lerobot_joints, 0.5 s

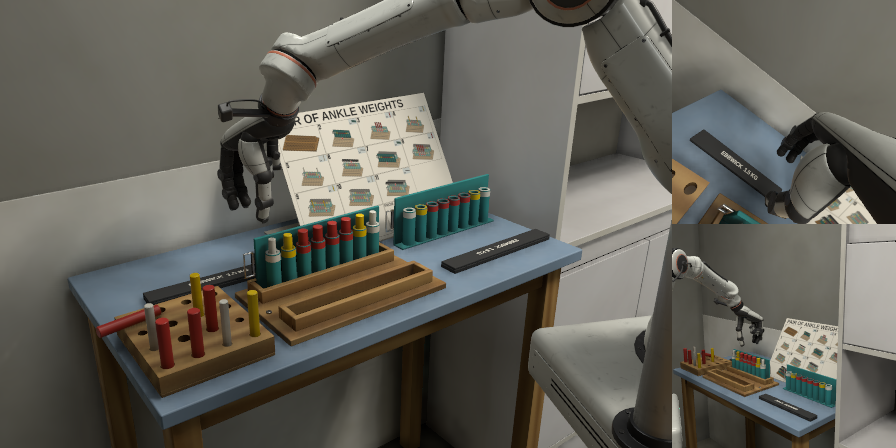R joints -52 31 82 -39 42 34, 549 556 951, 1 0 -100, 90 43 0, 62, tips 21 25 177, 34 108 179, 9 108 178, -14 57 93, -31 56 83. Torso joints 463. Base. Camera -548 593 1357, 91 -16 -38, -18 -98 -1
{"j1.pos": -51.9, "j2.pos": 30.7, "j3.pos": 82.3, "j4.pos": -38.7, "j5.pos": 41.9, "j6.pos": 33.9, "grip.pos": 46, "thumb_x.pos": 21.0, "thumb_y.pos": 24.8, "thumb_z.pos": 176.7, "index_x.pos": 33.7, "index_y.pos": 108.3, "index_z.pos": 178.6, "middle_x.pos": 8.6, "middle_y.pos": 108.2, "middle_z.pos": 178.2, "ring_x.pos": -13.8, "ring_y.pos": 57.2, "ring_z.pos": 93.3, "little_x.pos": -30.6, "little_y.pos": 56.3, "little_z.pos": 83.4, "t1.pos": 463.0, "forward.pos": 0.0, "left.pos": 0.0, "turn_left.pos": 0.0}

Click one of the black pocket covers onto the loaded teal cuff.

{"j1.pos": -56.0, "j2.pos": 44.3, "j3.pos": 71.5, "j4.pos": -45.7, "j5.pos": 43.4, "j6.pos": 45.8, "grip.pos": 46, "thumb_x.pos": 21.1, "thumb_y.pos": 24.2, "thumb_z.pos": 176.7, "index_x.pos": 33.7, "index_y.pos": 108.3, "index_z.pos": 178.6, "middle_x.pos": 8.6, "middle_y.pos": 108.2, "middle_z.pos": 178.2, "ring_x.pos": -13.8, "ring_y.pos": 57.3, "ring_z.pos": 92.9, "little_x.pos": -30.0, "little_y.pos": 55.9, "little_z.pos": 84.0, "t1.pos": 463.0, "forward.pos": -0.1, "left.pos": -0.1, "turn_left.pos": 0.0}
